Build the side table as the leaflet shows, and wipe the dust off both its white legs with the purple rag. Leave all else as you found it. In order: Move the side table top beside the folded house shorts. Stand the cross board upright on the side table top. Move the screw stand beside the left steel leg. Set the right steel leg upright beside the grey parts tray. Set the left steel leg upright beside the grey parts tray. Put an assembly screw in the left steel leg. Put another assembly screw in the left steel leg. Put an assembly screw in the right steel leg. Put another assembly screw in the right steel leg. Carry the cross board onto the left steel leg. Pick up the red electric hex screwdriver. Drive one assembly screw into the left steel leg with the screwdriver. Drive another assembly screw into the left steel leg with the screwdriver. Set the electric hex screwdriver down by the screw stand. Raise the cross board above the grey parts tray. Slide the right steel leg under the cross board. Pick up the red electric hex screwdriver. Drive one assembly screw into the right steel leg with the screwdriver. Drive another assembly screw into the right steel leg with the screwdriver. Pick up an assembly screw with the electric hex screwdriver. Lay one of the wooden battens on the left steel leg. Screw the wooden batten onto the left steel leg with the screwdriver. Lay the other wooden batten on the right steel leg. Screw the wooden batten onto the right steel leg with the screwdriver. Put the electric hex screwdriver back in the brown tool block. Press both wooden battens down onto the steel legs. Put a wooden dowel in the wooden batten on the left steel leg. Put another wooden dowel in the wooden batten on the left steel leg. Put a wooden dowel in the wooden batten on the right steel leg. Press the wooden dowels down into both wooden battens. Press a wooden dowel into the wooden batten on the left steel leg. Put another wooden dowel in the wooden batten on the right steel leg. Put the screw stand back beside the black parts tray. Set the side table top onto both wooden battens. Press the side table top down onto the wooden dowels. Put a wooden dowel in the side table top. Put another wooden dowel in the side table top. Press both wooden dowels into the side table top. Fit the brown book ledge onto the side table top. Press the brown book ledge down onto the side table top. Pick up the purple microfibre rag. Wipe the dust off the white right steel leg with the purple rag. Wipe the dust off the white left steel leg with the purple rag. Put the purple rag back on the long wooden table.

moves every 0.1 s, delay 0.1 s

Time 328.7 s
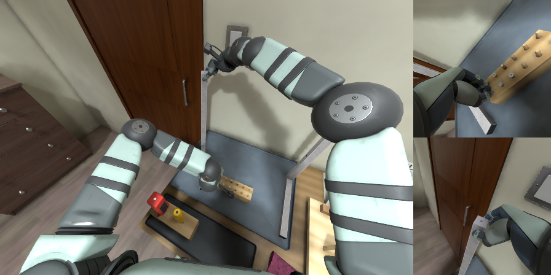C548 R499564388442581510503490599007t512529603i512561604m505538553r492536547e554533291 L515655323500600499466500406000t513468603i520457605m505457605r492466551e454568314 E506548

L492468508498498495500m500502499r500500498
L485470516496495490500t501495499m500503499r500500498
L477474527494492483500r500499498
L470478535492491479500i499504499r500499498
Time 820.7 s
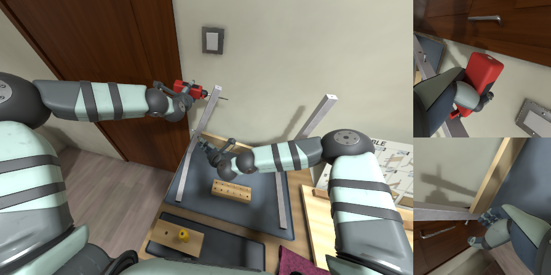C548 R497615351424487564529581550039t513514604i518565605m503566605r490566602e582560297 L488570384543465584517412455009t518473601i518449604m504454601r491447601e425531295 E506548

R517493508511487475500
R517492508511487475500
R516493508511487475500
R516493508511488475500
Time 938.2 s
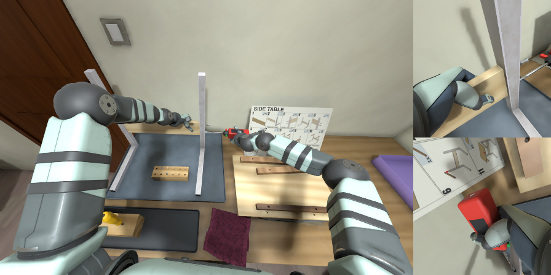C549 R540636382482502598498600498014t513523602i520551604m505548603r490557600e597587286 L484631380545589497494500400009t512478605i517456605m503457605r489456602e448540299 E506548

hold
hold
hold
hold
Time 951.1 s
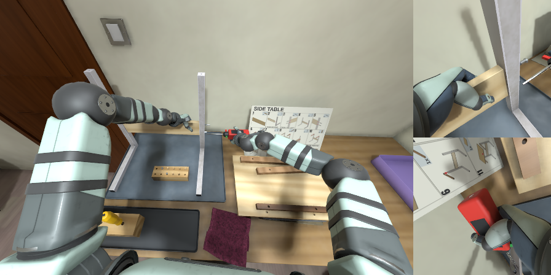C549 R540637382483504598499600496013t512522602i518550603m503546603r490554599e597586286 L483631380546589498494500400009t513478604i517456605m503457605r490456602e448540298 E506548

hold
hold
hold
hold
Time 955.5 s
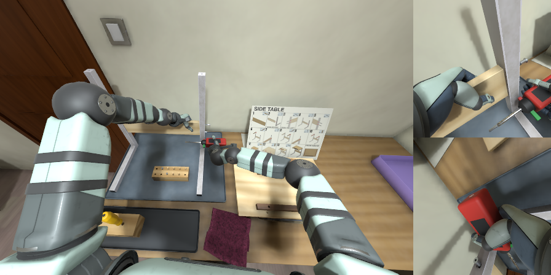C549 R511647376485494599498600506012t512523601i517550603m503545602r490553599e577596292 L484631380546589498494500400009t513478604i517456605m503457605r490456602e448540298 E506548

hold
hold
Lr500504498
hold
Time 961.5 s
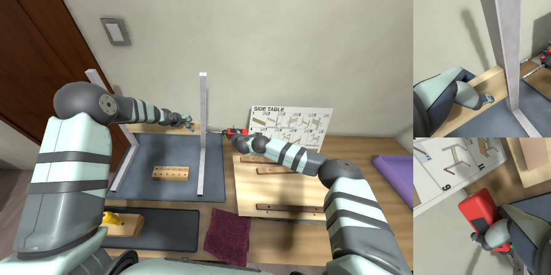C549 R539635383488495599499600505012t513523602i516549603m503545602r489552600e595587287 L485631380546589497494500400009t512478604i518456605m503457605r489456602e449540298 E506548

hold
hold
R503500498
hold
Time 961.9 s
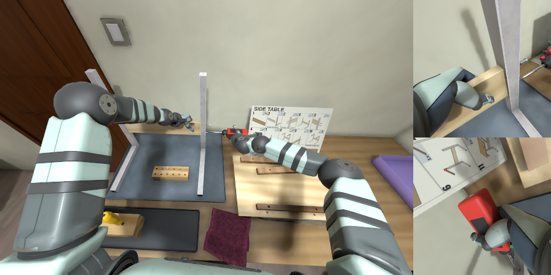C549 R539635383488495599499600505012t513523602i516549603m503545602r489552599e595588287 L485631380546589497494500400009t512478604i518456605m503457605r489456602e449540298 E506548

Rt504540479
R502500497
R503500497
R505500497 L502498497
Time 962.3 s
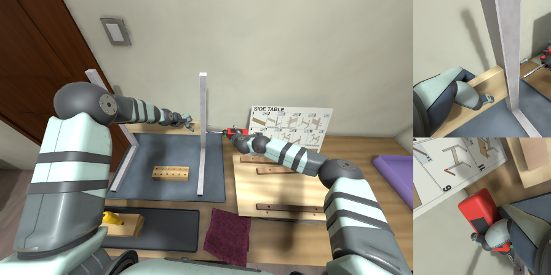C549 R539635383488495599499600505012t513523602i516549603m503545602r489552599e596588287 L485631380546589497494500400009t512478604i518456605m503457605r489456602e449540298 E506548

R507500497 L501498497
R507500498 L499498498
R507500498 L498498498
R507499498
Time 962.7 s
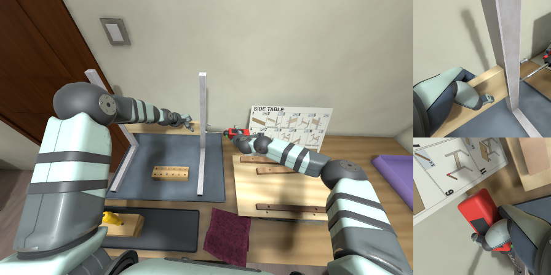C549 R541635383488495599499600505012t512523601i516549603m503545602r489552599e596587286 L484631380546589497494500400009t512478604i518456605m503457605r489456602e448540298 E506548

R506499497
R505499497
R505499497
R504499497
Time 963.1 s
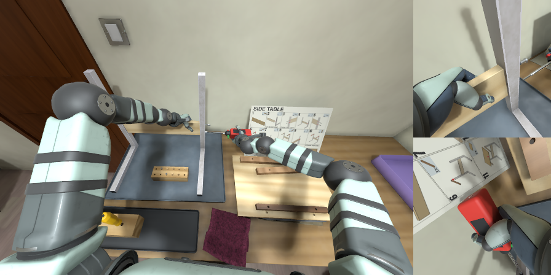C549 R543635383488495599499600505012t511523601i516549603m503545602r489552600e598587285 L483631380546589497494500400009t513478604i518456605m503457605r489456602e447540298 E506548

hold
hold
hold
hold
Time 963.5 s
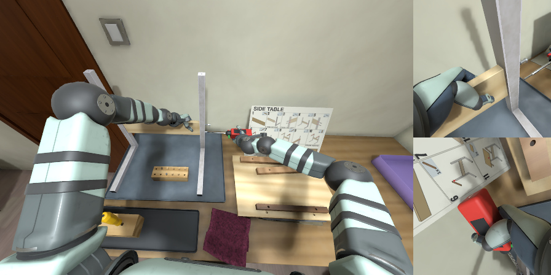C549 R543635383488495599499600505012t511523601i516549603m503545602r489552600e598587285 L483631380546589498494500400009t513478604i518456605m503457605r489456602e447540298 E506548

hold
hold
hold
hold
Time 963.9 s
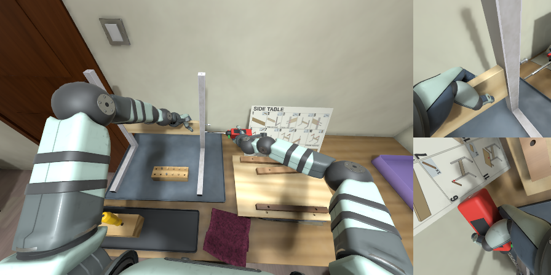C549 R543635383488495599499600505012t511523601i516549603m503545602r489552600e598587285 L483631380546589498494500400009t513478604i518456605m503457605r489456602e447540298 E506548

hold
hold
hold
hold
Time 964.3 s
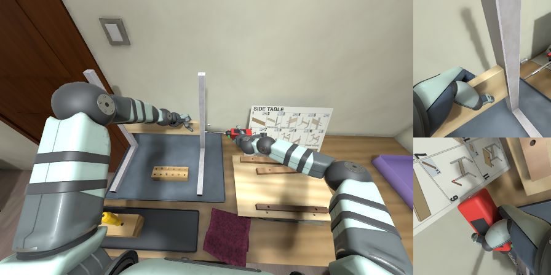C549 R543635383488495599499600505012t511523601i516549603m503545602r489552600e598587285 L483631380546589498494500400009t513478604i518456605m503457605r489456602e447540298 E506548

hold
Rm501494498
Lt508451468i498522487r501506498
hold
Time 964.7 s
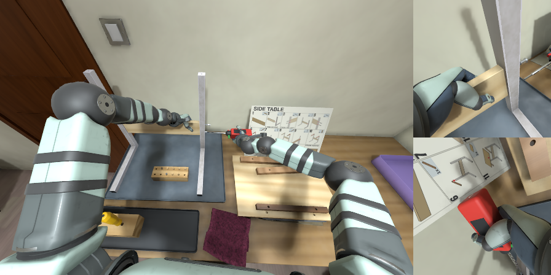C549 R543635383488495599499600505012t511523601i516550603m503545603r489552600e598587285 L483631380546589498494500400009t513478604i518456605m503457605r489456602e447540298 E506548

hold
hold
R499499499
R497499500 Lr502507497
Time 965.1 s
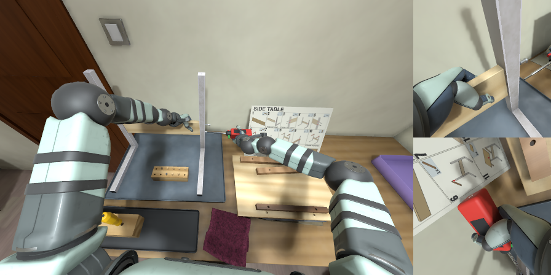C549 R543635383488495599499600505012t511523601i517550603m503545603r489552600e597587285 L483631380546589498494500400009t513478604i518456605m503457605r489456603e447540298 E506548

R496499500
R497499500
hold
hold
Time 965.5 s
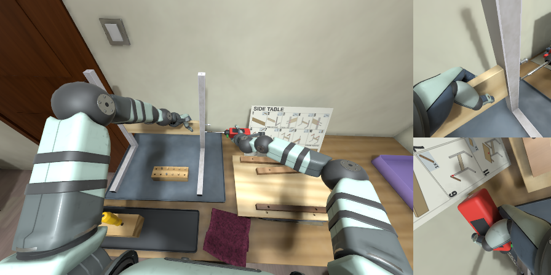C549 R541635384488495599499600505012t511523601i517550603m503545603r489552600e596587286 L483631380546589498494500400009t513478604i518456605m503457605r490456603e447540298 E506548

hold
hold
hold
hold
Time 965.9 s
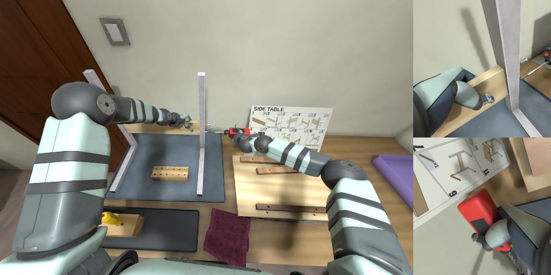C549 R542635384488495599499600505012t511523601i517550603m503545603r489552600e596587286 L483631380546589498494500400009t513478604i518456605m503457605r490456603e447540298 E506548

hold
hold
R500500498
R499500498
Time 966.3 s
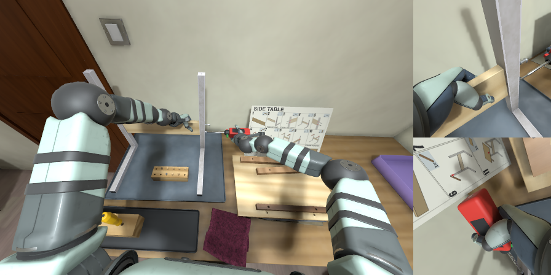C549 R541635384488495599499600505012t511523601i517550603m503545603r489552600e596587286 L483631380546589498494500400009t513478604i518456605m503457605r490456603e447540298 E506548

R498499497
R498499497
R498499498
R498500498
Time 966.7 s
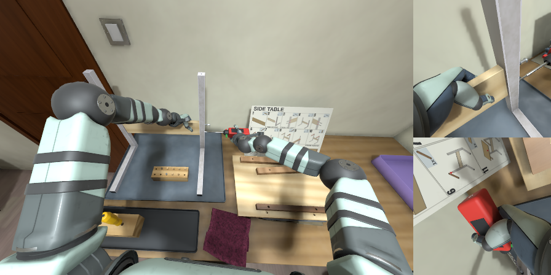C549 R540635384488495599499600505012t511523601i517550603m503545603r489552600e595587286 L483631380546589498494500400009t513478604i518456605m503457605r490456603e447540298 E506548

R496500497 L503498496
R495499497
R495499498 L505498496
R494499498 L506498496
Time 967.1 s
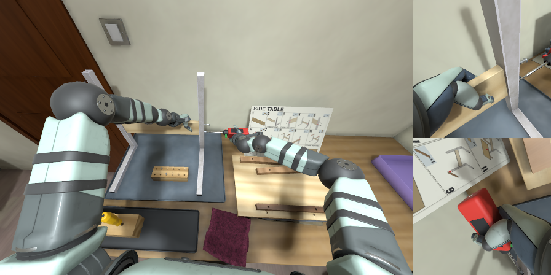C549 R540635384488495599499600505012t512523601i517550603m503545603r489552600e595587287 L482631380546589498495500400009t512478604i518456605m503457605r490456603e447540298 E506548

L508498496
R494499497
L509498496
hold
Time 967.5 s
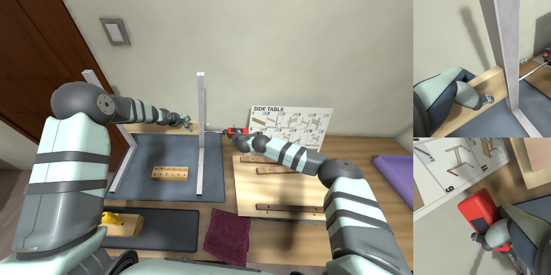C549 R539635384488495599499600505012t513523601i517550603m503545603r489552599e595587287 L482631380546589498495500400009t512478604i518456605m503457605r490456603e447540298 E506548

hold
hold
R496499498
hold
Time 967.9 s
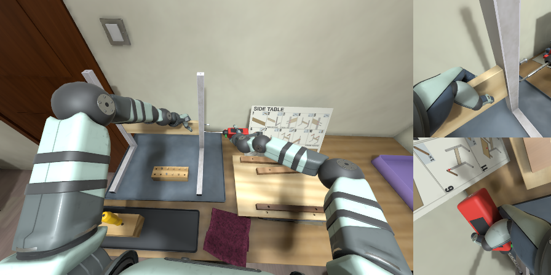C549 R539636384487495599500600505012t512523601i517550603m503545603r489552599e595587287 L482631380546589498495500400009t512478604i518456605m503457605r490456603e448540298 E506548

R496499498500501501500
hold
hold
R496498498
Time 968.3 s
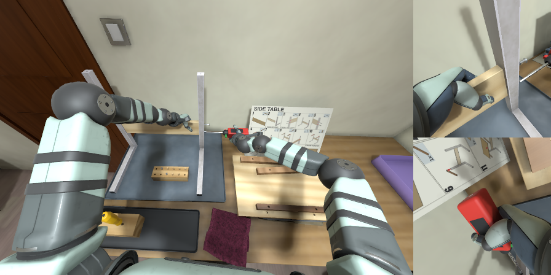C549 R540636384488495599499600505012t512523601i517550603m503545603r489552599e595587287 L483631380546589498495500400009t512478604i518456605m503457605r490456603e448540298 E506548

hold
hold
R497498498
hold
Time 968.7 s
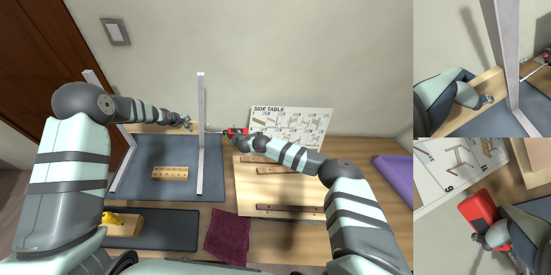C549 R540636384488495599499600505012t512523601i517550603m503545603r489552599e595587287 L483631380546589498495500400009t512478604i518456605m503457605r490456603e448540298 E506548

R499499497 L508498496
R502499497 L507498496
R504499498 L506498496
R506499498 L505498496
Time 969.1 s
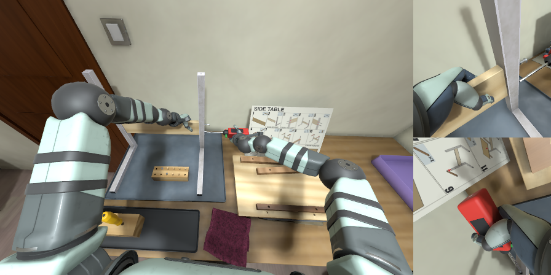C549 R540635384487495599499600505012t512523601i517550603m503545603r489552599e596587287 L483631380546589498495500400009t512478604i518456605m503457605r490456603e448540298 E506548

R508499497 L504498496
R509500497
R509500497
R508500497
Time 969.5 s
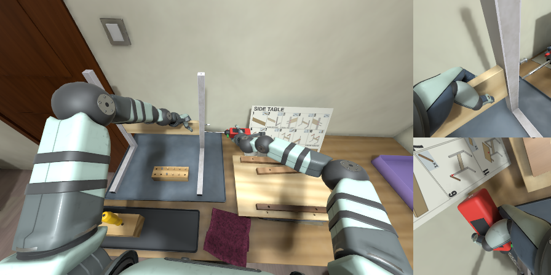C549 R543635384488495599499600505012t511523601i517550603m503545603r489552599e597587286 L483631380546589498495500400009t512478604i518456605m503457605r490457603e448540298 E506548

hold
Rt507540479m501493496
hold
hold
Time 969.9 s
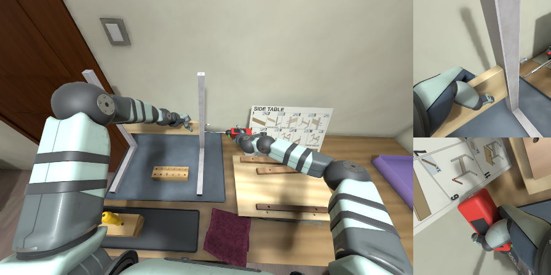C549 R544635384488495599499600505012t512523601i517550603m504545602r489552600e598587285 L483631380546589498494500400009t512478604i518456605m503457605r490457603e448540298 E506548

Rm500495498
hold
hold
hold
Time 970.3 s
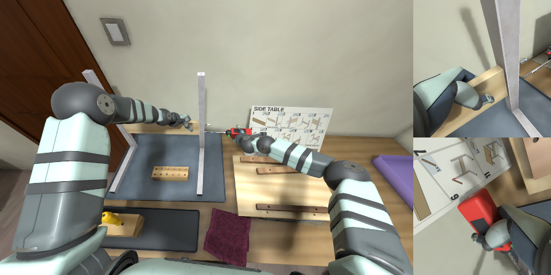C549 R544635384488495599499600505012t512523601i517550603m504545603r489552600e598587285 L483631380546589498494500400009t512478604i518456605m503457605r490457603e448540298 E506548

Lr501508496
hold
hold
hold
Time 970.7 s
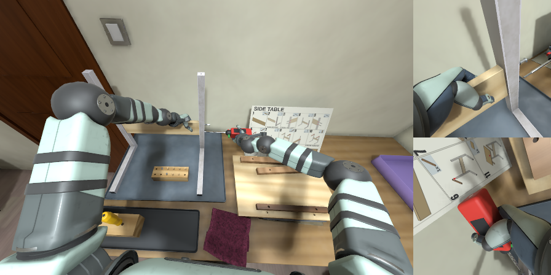C549 R544635384488495599499600505012t512523601i517550603m504545603r489552600e598587285 L483631380546589498494500400009t512478604i518456605m503457605r490457602e448540298 E506548

R501499498
R499499498
R498500498
R497500498
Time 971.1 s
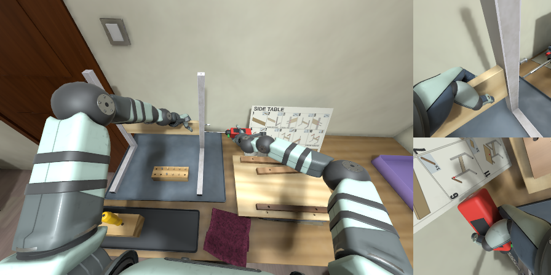C549 R543635384488495599499600505012t512523601i517550603m504545603r489552600e597587286 L483631380546589498494500400009t512478604i518456605m503457605r490457602e448540298 E506548

R497500498
R497500498
R498500498
R499500498
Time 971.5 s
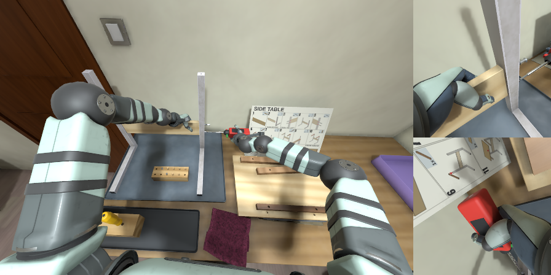C549 R541636384488495599499600505012t512523601i517550603m504545603r489552600e596587286 L483631380546589498494500400009t512478604i518456605m503457605r490457602e448540298 E506548

R500499498
R500499497
hold
R499500498
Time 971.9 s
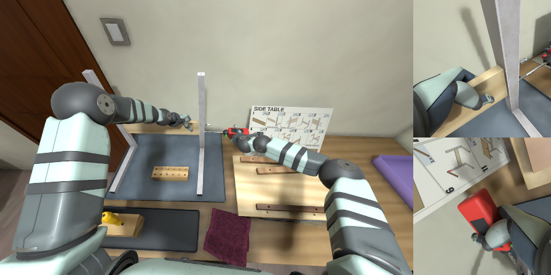C549 R540636384488495599499600505012t512523601i517550603m504545603r489552600e595587287 L483631380546589498494500400009t512478604i518456605m503457605r490457602e448540298 E506548

R497500498
R496499497 L505498496
R494499497 L506498496
R492499498 L508498496
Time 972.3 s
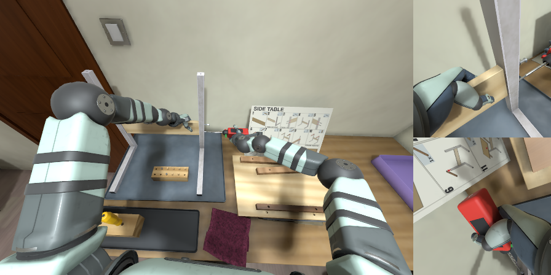C549 R539636385489495599499600505012t512523601i517550603m504545603r489552600e594588287 L482631380546589498495500400009t512478604i518457605m503457605r490457602e447540298 E506548

R491499497 L509498496
R491498497 L509498496
R492497498t505536481i500477490m500493497r501496499 L510498496
Ri500478491m500493496
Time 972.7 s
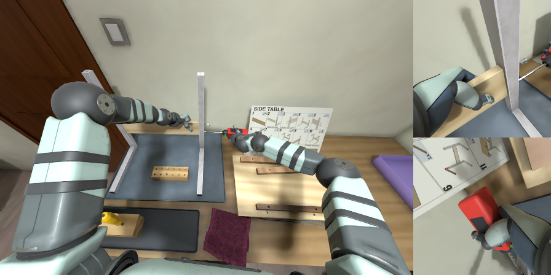C549 R539636385488496599500600504010t515526601i517551603m504545603r489552599e593587288 L483631380546589498495500400009t512479604i518457605m503457604r490457602e448540298 E506548

hold
hold
hold
hold
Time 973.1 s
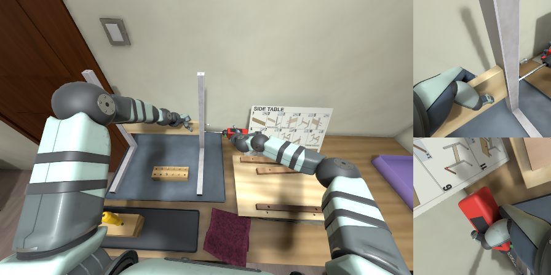C549 R539636385488496599500600504010t515526601i517551603m504545602r489552599e593587288 L483631380546589498495500400009t512479604i518457605m503457604r490457602e448540298 E506548

hold
hold
Rt502535481m500494498
hold
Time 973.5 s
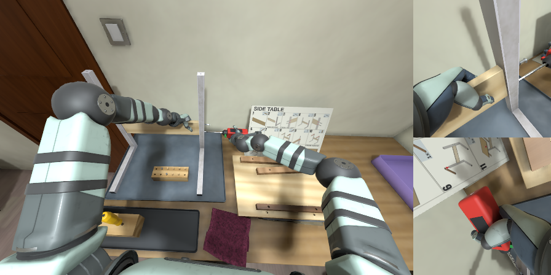C549 R539636385488497599500600503009t516526601i517552603m504545602r489552599e593587288 L483631380546589498495500400009t512479604i518457605m503457604r490457602e448540298 E506548

Rt501534482i499476489
Rt501531484m501493497
Rt501532484i499477491r501495498
hold
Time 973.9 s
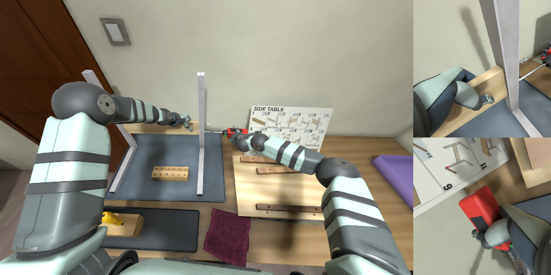C549 R539636385488496599500600504008t515528601i518552603m504545602r489552600e593587288 L483631380546589498495500400009t512479604i518457605m503457604r490457602e448540298 E506548

R492499497
R491499497
hold
Rt503535480i499476489m500492496r500499501
